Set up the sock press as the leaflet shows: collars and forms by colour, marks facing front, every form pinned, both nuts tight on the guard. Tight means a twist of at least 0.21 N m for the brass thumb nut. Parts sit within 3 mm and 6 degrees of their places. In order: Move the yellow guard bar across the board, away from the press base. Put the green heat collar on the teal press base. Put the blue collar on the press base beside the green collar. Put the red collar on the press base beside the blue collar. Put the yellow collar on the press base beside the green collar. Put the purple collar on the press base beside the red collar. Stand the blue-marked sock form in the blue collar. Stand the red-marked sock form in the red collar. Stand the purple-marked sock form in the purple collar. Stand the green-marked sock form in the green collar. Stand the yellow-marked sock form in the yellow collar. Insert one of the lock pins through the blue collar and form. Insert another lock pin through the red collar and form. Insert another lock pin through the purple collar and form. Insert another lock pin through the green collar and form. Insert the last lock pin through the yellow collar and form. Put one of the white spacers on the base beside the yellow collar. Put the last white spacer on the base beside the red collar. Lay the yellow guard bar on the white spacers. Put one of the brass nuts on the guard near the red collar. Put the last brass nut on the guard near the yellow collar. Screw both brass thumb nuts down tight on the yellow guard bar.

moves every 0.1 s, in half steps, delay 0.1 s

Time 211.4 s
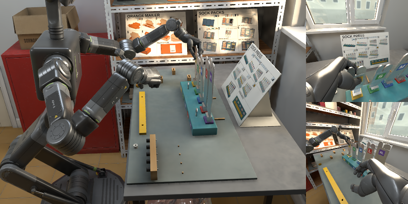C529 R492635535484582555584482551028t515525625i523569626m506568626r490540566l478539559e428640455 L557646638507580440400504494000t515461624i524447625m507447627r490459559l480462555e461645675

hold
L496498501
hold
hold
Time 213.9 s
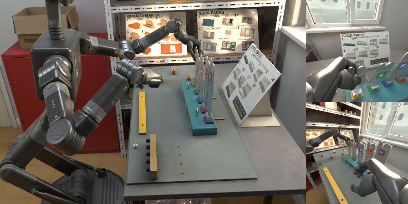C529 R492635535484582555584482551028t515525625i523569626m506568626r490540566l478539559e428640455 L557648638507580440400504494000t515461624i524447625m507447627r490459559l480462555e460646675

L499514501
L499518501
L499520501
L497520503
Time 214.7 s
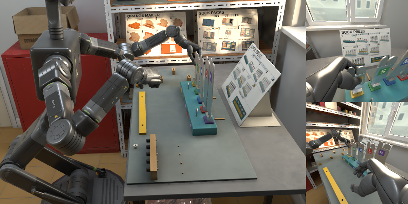C529 R492635535484582555584482551028t515525625i523569626m506568626r490540566l478539559e428640455 L557655638507580440400504494000t515461624i524447625m507447627r490459559l480462555e458650675

hold
hold
hold
hold
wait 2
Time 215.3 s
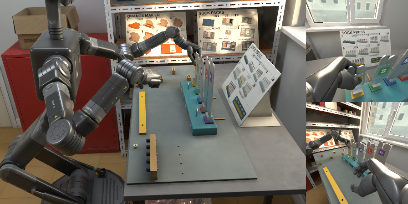C529 R492635535484582555584482551028t515525625i523569626m506568626r490540566l478539559e428640455 L558655638509579440400506494000t516460624i524446625m507447627r490459559l480462555e458651675

L496500501
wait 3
Rt500499499i500502500m500500499
Rt500491501i499511502m500492494
Rt499478502i496524502m499481478
Rt500468499i494529499m500479463
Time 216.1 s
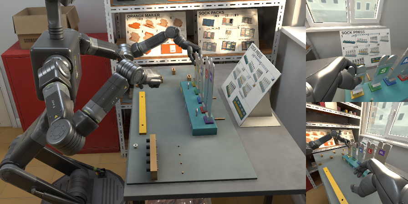C529 R492635535484582555584482551031t515523625i523572626m506566624r490540566l478539559e428641455 L557655638509579440400506494000t516460624i524446625m507447627r490459559l480462555e458651675

Rt500472497i494525496m501487461
Ri495514496
Rm500497490
Rm500498494
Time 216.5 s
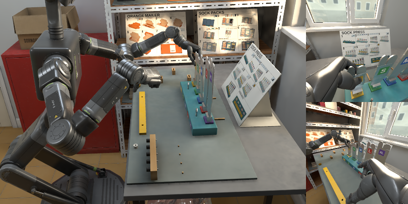C529 R492635535484582555584482551069t515491624i516604624m506545580r490540566l478539559e428640455 L557655638509579440400506494000t516460624i524446625m507447627r490459559l480462555e458651675

Rm500499496
R496504496496498496500t500510501i500495501 Lt501492497i499504498m500504498l499500500
R492516486490492487500t500516502i500489502 Lt501500500i500501500m500501500l500500501
R488532473485486476500t500515501i500489501 Lt500501500i500499500m500499500l501500500
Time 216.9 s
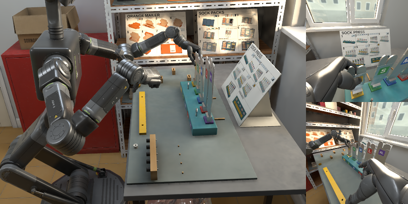C529 R492635535484583554584482552068t515490623i515604624m506543575r490540566l478539559e428640455 L557655638509579440400506494000t516461624i524446625m507446627r490459559l479462555e458651675

R482544462478480466500t500512500i500488500 Lt499501500i500498500m500498500l501500500
R478554454472476460500t500511500i500488500 Lt499502500i500498500m500497500
R477558450469474457500t500513500i500488500 Lt499502500i500497500m500497500
R477562450469474457500t500506500i500487500 Lt500508500i500492500m499490499r500500502l500500501
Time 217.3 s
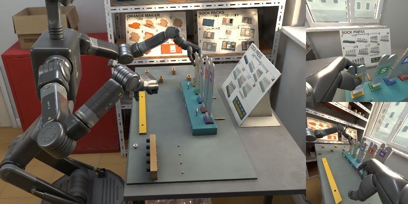C529 R490643528496591542573474564042t515508624i515588625m506544575r490540566l478539559e419643453 L557656638509580440400506494004t516463625i524444625m507444627r490459559l479462555e458651675

R477562447468474456500t500503500i500495500 Lt500512500i500488500m499487499
R475562449468472456500t500502500i500495500 L497486511t500509500i500491500m499490499l500499504
R475562449468472456500 L495468527r500500502
R477562450469474457500t500499500i500499500 L497448542
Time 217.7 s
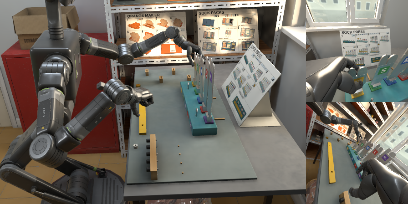C529 R487655517517596524552471580030t515516625i515578625m506544575r490540566l478539559e409657458 L557655639509580440400506494025t515473625i524433625m506432626r490459561l479462556e458651675

R475564449468474456500t500505499i500494499m500500499r500501499 L496438551r500500502
R475566446468474456500t501502500i500499500r500501500 L492436555501500499500r500500502l500499501
R475566446468472456500t500505499i500495499 L484438555501502496500
R477566447468472456500t500499500i500502500m500500501 L460448553506504486500m500501500r500500502
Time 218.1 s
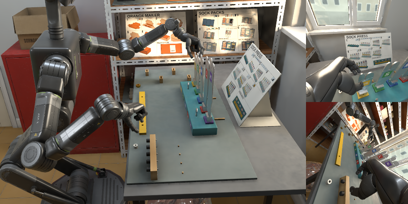C529 R483667507541590510529476593024t515519624i515573625m506543574r490540566l478539559e396669466 L557645647509580440400507494027t515474625i524432625m506431626r490459563l479461559e459645678

R477566447468472456500 L422464548513510470500
R480566447469474457500 L385482542519514459500
R485564450472476460500 L367492538520518452500r500501501
R503556460478482469500 L361496535521520449500
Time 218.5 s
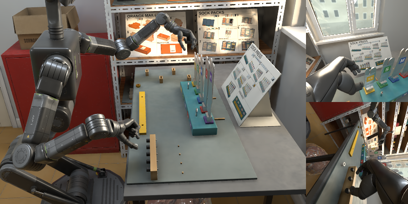C529 R480680496564577503507490599025t515519624i515575625m506543575r490541566l478539559e382676476 L545638657519582445403523500027t515474625i524432625m506432626r490459565l479461560e449650689

R527544479486490483500 L364498532521520449500
R535528493 L365500531522518451500
L367500529522518451500
R507502502 L368500531520518452500e358550509
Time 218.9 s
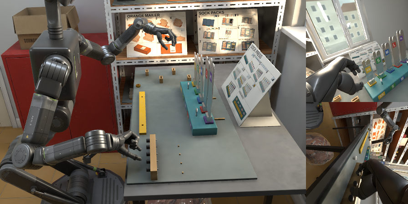C529 R484689491574567502498500600026t515518624i515575625m506543575r490541566l478539559e381679480 L520637663541579454416552516027t515474625i524432625m506432626r490460566l479461560e422662701

L374498531519518454500e374556485
L392500530518516461500e401554470
L418500524515512469500
L447502518510508482500
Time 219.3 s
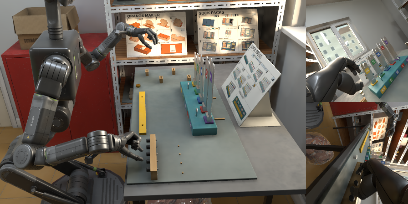C529 R484689491574567502498500600026t515518624i515575625m506543575r490541566l478539559e382679480 L497636669559570458438571532027t515474625i524432625m506432626r490460566l479461560e398672700

L476502510
L494502503501502499500
R503500500
L503500500
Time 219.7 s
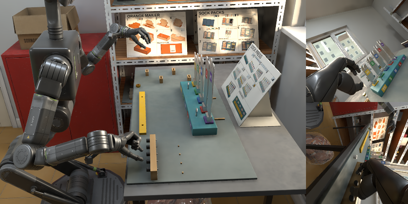C529 R484689491574567502498500600026t515518624i515575625m506543575r490541566l478539559e382679480 L490636671563566460445575537027t515474625i524432625m506432626r490460566l479461560e392676697

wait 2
R503500500 L506500500
R504502499 L507502499
L507502499
R504500499
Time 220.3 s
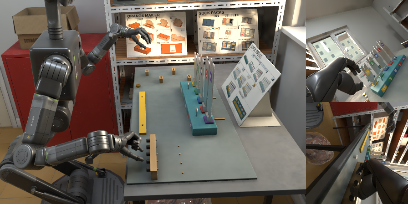C529 R485689491574567502498500600026t515518624i515575625m506543575r490541566l478539559e382679480 L490637671563566460445575537027t515474625i524432625m506432626r490460566l479461560e393676697

hold
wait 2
R510500502499500499500t500505500i499496500
R520498503t500511500i499490500
R527498505t500512500i500489500
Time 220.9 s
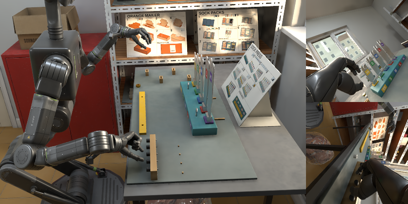C529 R485689491574567502498500600026t515518624i515575625m506543575r490541566l478539559e383679479 L490637671563566460445575537027t515474625i524432625m506432626r490460566l479461560e393676697

R528498503t500510500i501489500
R523498503t500509500i501490500
R517498500t500502499i500497499m500500499r500500499
Rt500498500i499500500m500500499r500499500
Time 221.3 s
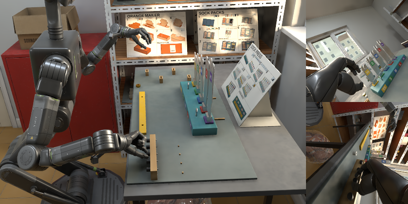C529 R490689491575567501498500600005t515532624i516561625m506543575r490541566l478539559e387679478 L490637671563566460445575537027t515474625i524432625m506432626r490460566l479461560e393676697

R506500500t500503499i500497499
Rt500507498i501492498m500500497r500500498l501501498
Rt500506499i501494499r500500497
Rt500504499i501496499m500500497r500500497l501501497
